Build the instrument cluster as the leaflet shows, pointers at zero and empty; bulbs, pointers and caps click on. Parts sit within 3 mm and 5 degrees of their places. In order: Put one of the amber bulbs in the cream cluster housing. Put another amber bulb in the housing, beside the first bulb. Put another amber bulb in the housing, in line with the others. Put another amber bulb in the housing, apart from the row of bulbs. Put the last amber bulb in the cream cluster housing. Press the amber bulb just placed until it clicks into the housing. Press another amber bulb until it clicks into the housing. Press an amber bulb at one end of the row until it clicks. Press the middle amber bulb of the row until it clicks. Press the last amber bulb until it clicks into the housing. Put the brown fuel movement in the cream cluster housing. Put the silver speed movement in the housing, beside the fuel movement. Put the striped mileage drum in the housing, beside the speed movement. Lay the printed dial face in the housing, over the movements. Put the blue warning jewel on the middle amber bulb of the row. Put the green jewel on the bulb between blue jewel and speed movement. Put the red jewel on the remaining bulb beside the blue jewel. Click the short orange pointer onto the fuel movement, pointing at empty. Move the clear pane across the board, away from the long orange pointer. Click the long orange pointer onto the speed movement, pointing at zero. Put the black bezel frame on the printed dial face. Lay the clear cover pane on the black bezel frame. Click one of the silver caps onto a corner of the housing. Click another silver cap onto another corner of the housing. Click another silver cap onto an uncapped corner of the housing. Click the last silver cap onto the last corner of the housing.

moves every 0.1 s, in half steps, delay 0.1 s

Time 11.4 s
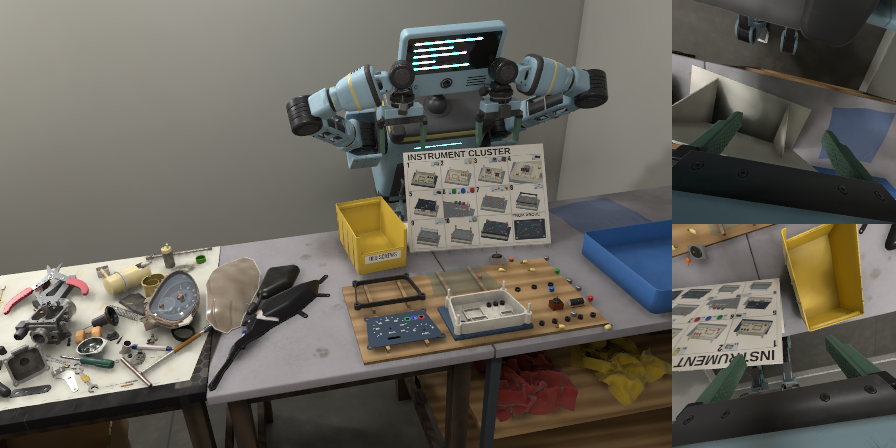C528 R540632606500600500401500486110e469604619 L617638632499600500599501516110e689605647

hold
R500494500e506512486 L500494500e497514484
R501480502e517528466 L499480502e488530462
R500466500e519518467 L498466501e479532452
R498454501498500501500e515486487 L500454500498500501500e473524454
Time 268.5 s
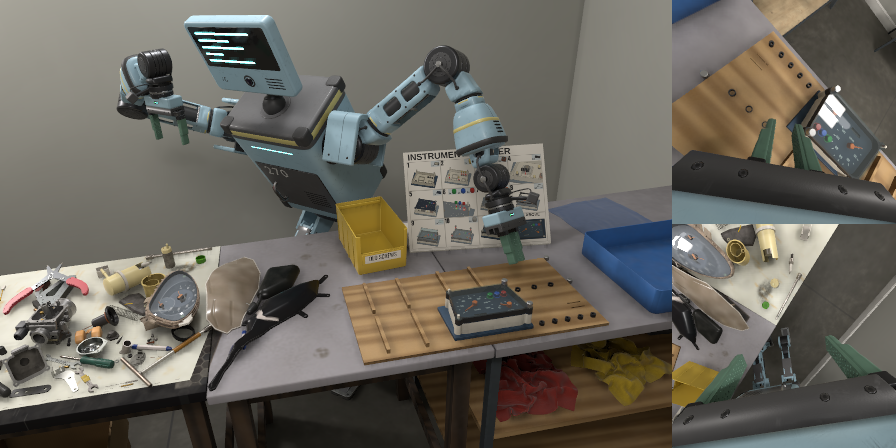C528 R372612601500600500419500559110e330592655 L603676519521585452429480432024e566569586

L555500563514448533500
L557500564515448529500
L557500564516446526500
L555500565518446526500
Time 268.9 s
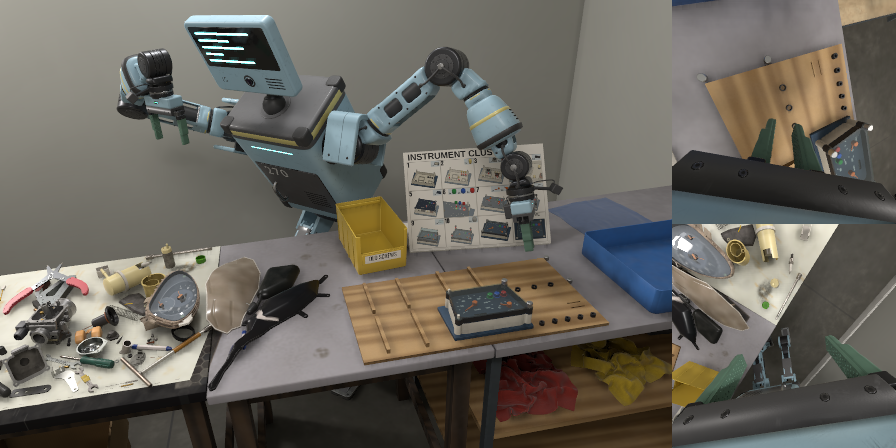C528 R372612601500600500419500559110e330592655 L615676534514594469467475409024e567570585

L555504565520446523500
L555510565520444519500
L554522559519448515500
L547542550518454511500
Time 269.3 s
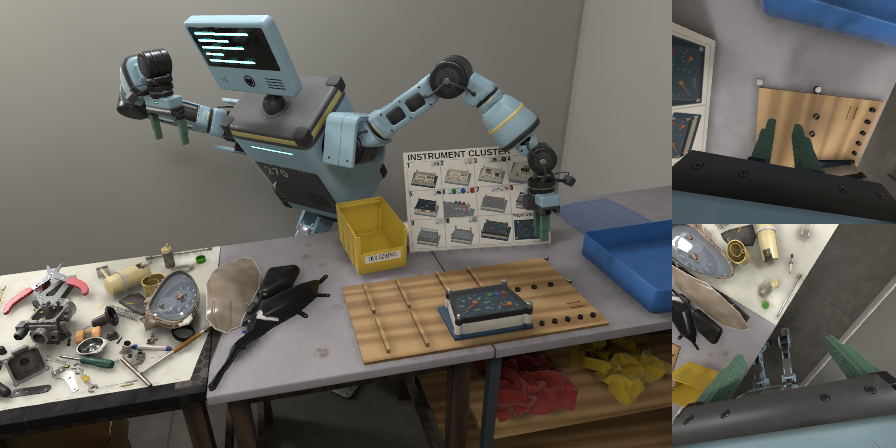C528 R372612601500600500419500559110e330592655 L627677548505599487512486402024e569575576

L535560539515464508500
L523570526510478505500
L510562514505488503500
L504542505
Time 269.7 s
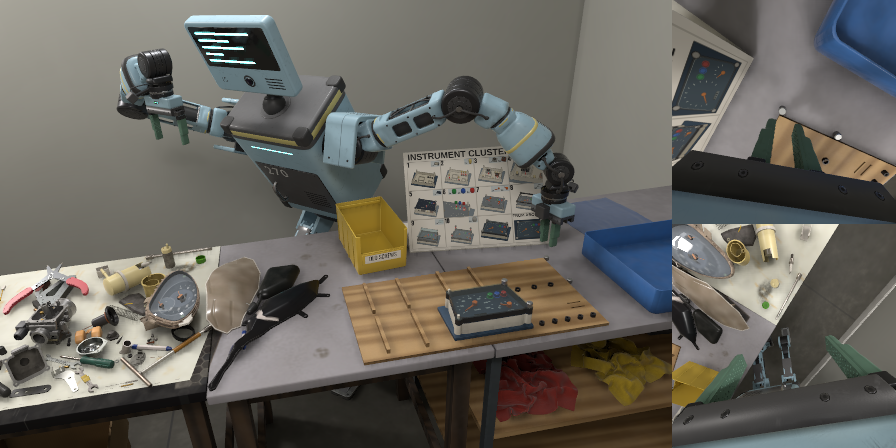C528 R372612601500600500419500559110e330592655 L635689557500600498539498408024e575589570

L501520502
L500508500
L500502500
hold
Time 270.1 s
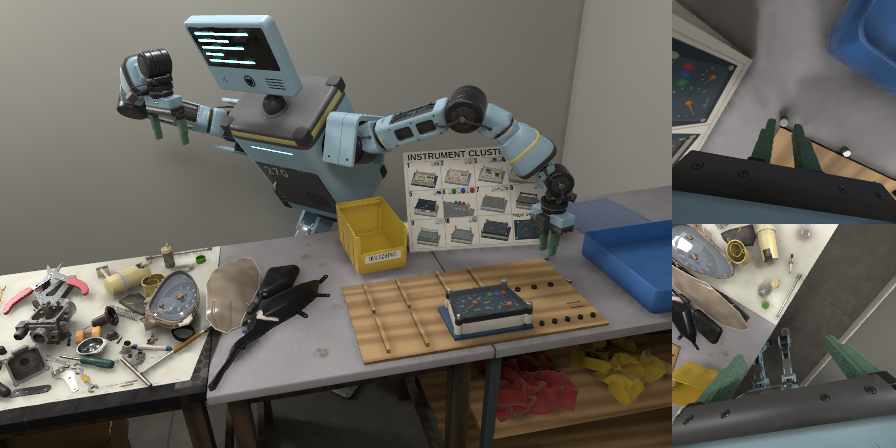C528 R372612601500600500419500559110e330592655 L636695557500600499541499409024e576593569

hold
hold
L500512500
L500522500
L500524500
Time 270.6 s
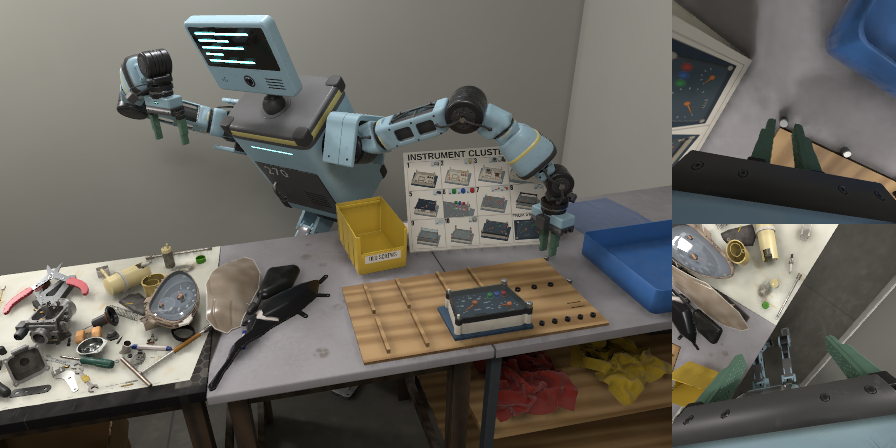C528 R372612601500600500419500559110e330592655 L636697557500600499541499409024e577595569

L500518500
L500510500
L502504499
hold
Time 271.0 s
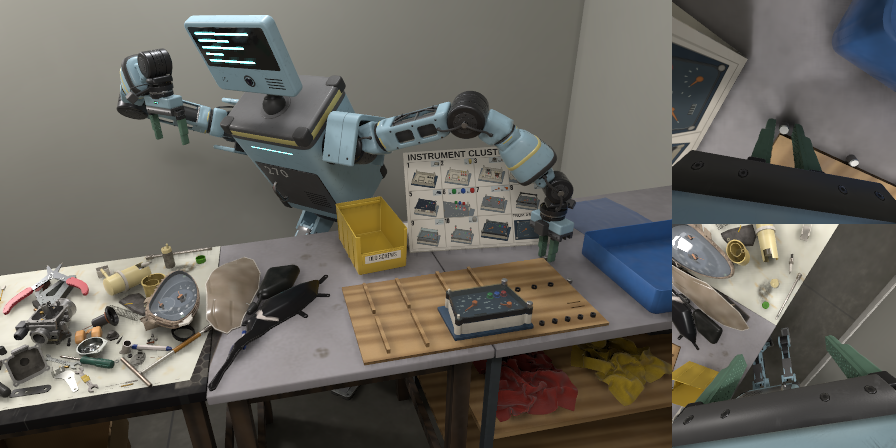C528 R372612601500600500419500559110e330592655 L636700557500600499541499409024e578597569

hold
hold
L500500500500500500476
hold
hold
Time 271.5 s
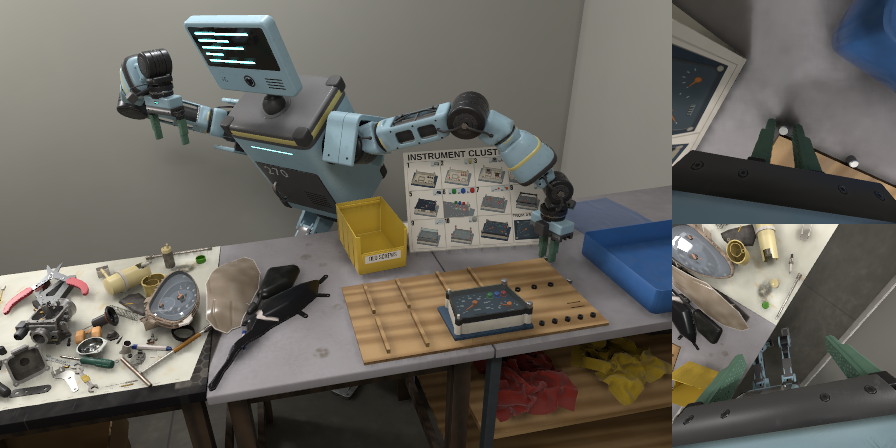C528 R372612601500600500419500559110e330592655 L636700557500600499541499409022e578597568

hold
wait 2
L498494501
L498484499
L494464494500506500500
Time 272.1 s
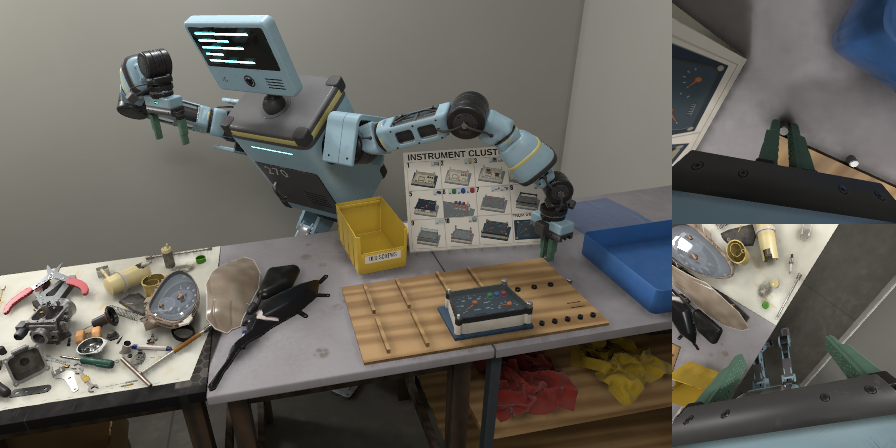C528 R372612601500600500419500559110e330592655 L636700557500600499541499409013e578597569

L485444484500514500500
L470432470500526500500
L454428453500538500500
L442438440500550500500
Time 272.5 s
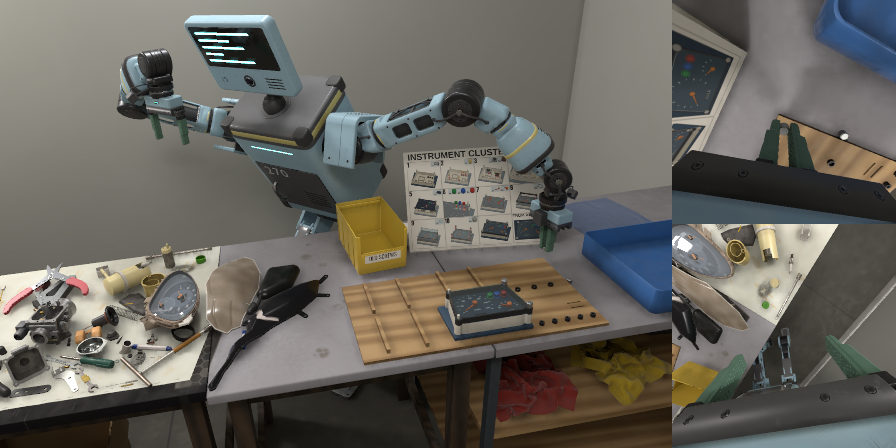C528 R372612601500600500419500559110e330592655 L632689553500600499531499405013e573587569

L433460433501556502500
L430478429501560502500
L430492429500560500500
L430500427500560500500
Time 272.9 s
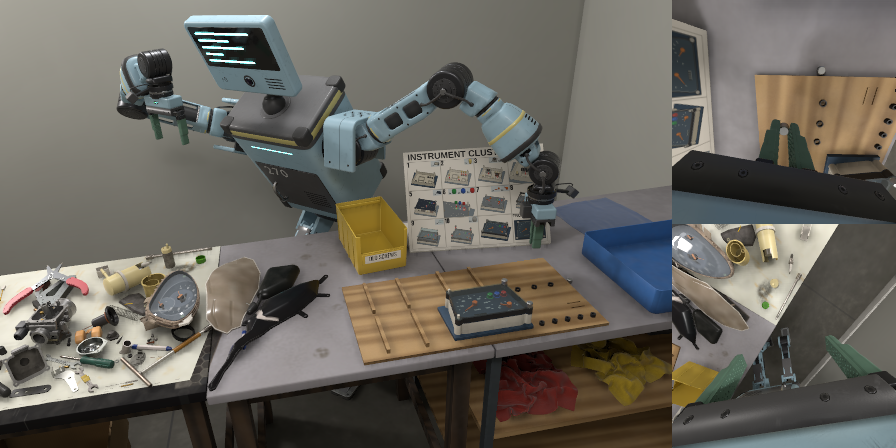C528 R372612601500600500419500559110e330592655 L618679539500600500489500401013e565576567

L430502427500560500500
L430500427500560500500
L430498427501560502500
L430500427501560502500
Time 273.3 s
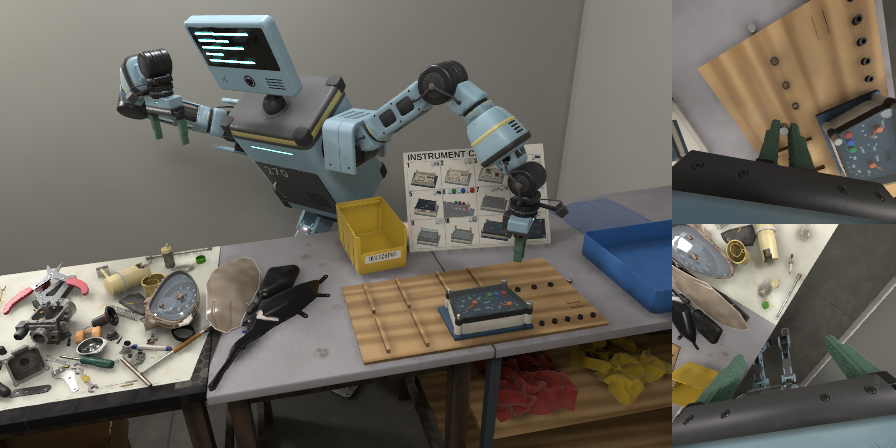C528 R372612601500600500419500559110e330592655 L602679523501600500445501416013e560574563

L430502429500560500500
L430500427498560501500
L430498427499558502500
L430500429501558502500
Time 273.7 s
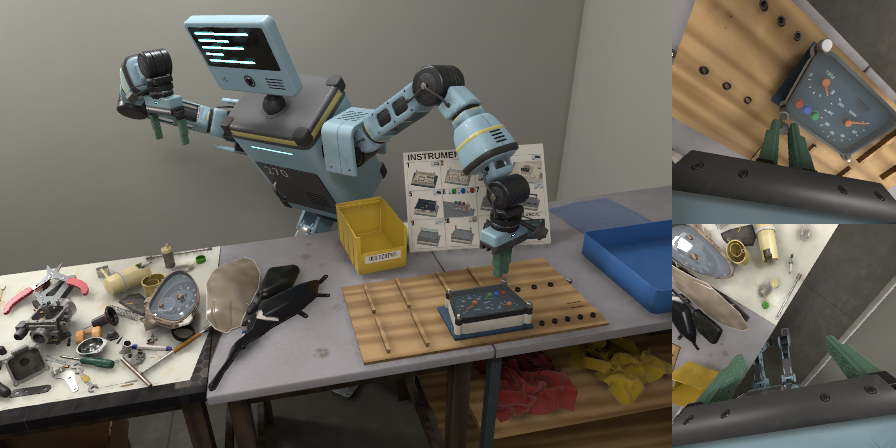C528 R372612601500600500419500559110e330592655 L586679507501600500413501450013e556575558

L430502429500560500500
L430500427500560500500
L430500427500560500500
L434500435498556501500
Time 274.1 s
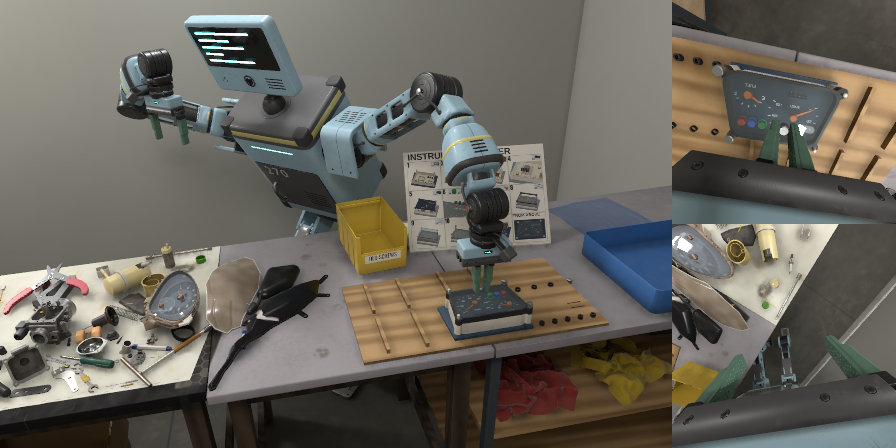C528 R372612601500600500419500559110e330592655 L571679491501600501400501494013e554579551

L443500444499548502500
L457500457501536502500
L474500470500522500500
L487504485498512501500
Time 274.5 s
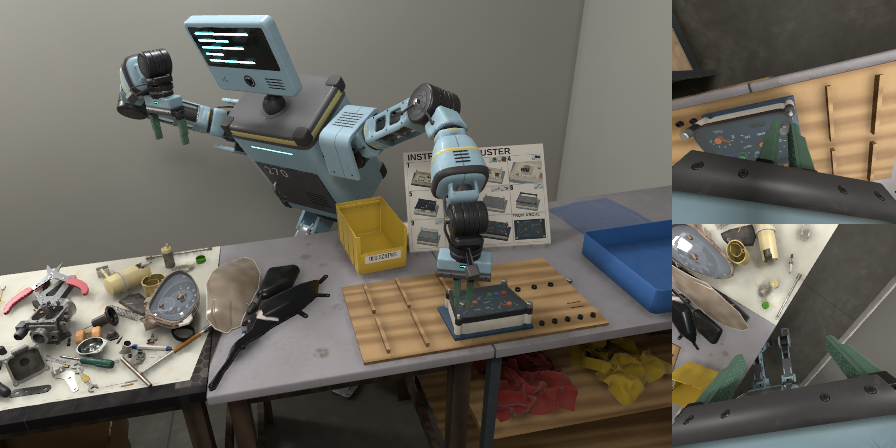C528 R372612601500600500419500559110e330592655 L557679478501600501405501533013e551586543

L494508495
L498510501
hold
hold
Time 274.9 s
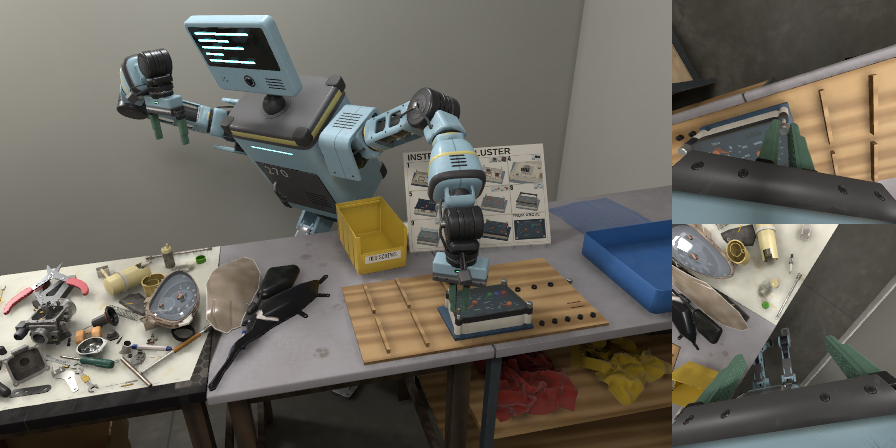C528 R372612601500600500419500559110e330592655 L556680477501600500407501536013e551587543

hold
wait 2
L501504498502500499500
L501510498
L500512500
